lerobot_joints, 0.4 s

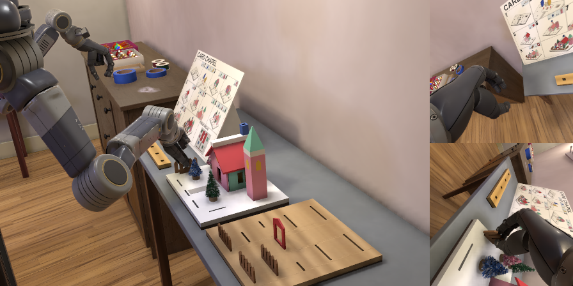R joints 42 37 -92 93 45 -45 -52, 467 12 37, 47 2 -88, 0 100 3, 0, tips 15 39 124, 24 53 125, 6 54 125, -10 42 57, -22 41 52. L joints 107 46 -61 120 48 -94 10, 333 471 223, 0 1 -100, -91 -42 0, 28, tips 15 -25 124, 24 -68 125, 6 -68 125, -10 -40 66, -21 -39 59. Torso joints 618. Base. Camera 136 -1258 635, 30 87 -39, 93 -36 -9
{"right_j1.pos": 42.4, "right_j2.pos": 37.0, "right_j3.pos": -91.8, "right_j4.pos": 92.6, "right_j5.pos": 45.2, "right_j6.pos": -44.9, "right_j7.pos": -51.7, "right_grip.pos": 0, "right_thumb_x.pos": 15.0, "right_thumb_y.pos": 38.7, "right_thumb_z.pos": 124.1, "right_index_x.pos": 24.2, "right_index_y.pos": 52.7, "right_index_z.pos": 125.3, "right_middle_x.pos": 5.8, "right_middle_y.pos": 53.6, "right_middle_z.pos": 125.0, "right_ring_x.pos": -10.3, "right_ring_y.pos": 42.4, "right_ring_z.pos": 57.3, "right_little_x.pos": -21.6, "right_little_y.pos": 41.1, "right_little_z.pos": 52.0, "left_j1.pos": 106.8, "left_j2.pos": 46.1, "left_j3.pos": -60.9, "left_j4.pos": 119.8, "left_j5.pos": 47.7, "left_j6.pos": -94.1, "left_j7.pos": 9.6, "left_grip.pos": 29, "left_thumb_x.pos": 14.8, "left_thumb_y.pos": -25.4, "left_thumb_z.pos": 124.2, "left_index_x.pos": 23.9, "left_index_y.pos": -68.4, "left_index_z.pos": 124.9, "left_middle_x.pos": 6.0, "left_middle_y.pos": -68.2, "left_middle_z.pos": 124.7, "left_ring_x.pos": -10.1, "left_ring_y.pos": -40.1, "left_ring_z.pos": 66.1, "left_little_x.pos": -21.0, "left_little_y.pos": -39.0, "left_little_z.pos": 59.2, "t1.pos": 618.4, "forward.pos": 0.0, "left.pos": 0.0, "turn_left.pos": 0.0}

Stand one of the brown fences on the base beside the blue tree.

{"right_j1.pos": 44.6, "right_j2.pos": 35.3, "right_j3.pos": -93.7, "right_j4.pos": 91.7, "right_j5.pos": 44.9, "right_j6.pos": -41.8, "right_j7.pos": -53.7, "right_grip.pos": 0, "right_thumb_x.pos": 16.4, "right_thumb_y.pos": 48.1, "right_thumb_z.pos": 121.1, "right_index_x.pos": 22.2, "right_index_y.pos": 47.2, "right_index_z.pos": 123.3, "right_middle_x.pos": 5.7, "right_middle_y.pos": 49.1, "right_middle_z.pos": 123.1, "right_ring_x.pos": -10.5, "right_ring_y.pos": 42.7, "right_ring_z.pos": 57.1, "right_little_x.pos": -21.6, "right_little_y.pos": 42.1, "right_little_z.pos": 51.0, "left_j1.pos": 106.7, "left_j2.pos": 46.2, "left_j3.pos": -60.9, "left_j4.pos": 119.8, "left_j5.pos": 47.7, "left_j6.pos": -94.1, "left_j7.pos": 9.7, "left_grip.pos": 29, "left_thumb_x.pos": 14.9, "left_thumb_y.pos": -26.1, "left_thumb_z.pos": 124.2, "left_index_x.pos": 23.8, "left_index_y.pos": -67.6, "left_index_z.pos": 124.9, "left_middle_x.pos": 6.0, "left_middle_y.pos": -67.6, "left_middle_z.pos": 124.7, "left_ring_x.pos": -10.2, "left_ring_y.pos": -40.1, "left_ring_z.pos": 65.9, "left_little_x.pos": -21.1, "left_little_y.pos": -39.1, "left_little_z.pos": 58.8, "t1.pos": 618.3, "forward.pos": 0.1, "left.pos": -0.1, "turn_left.pos": 0.0}
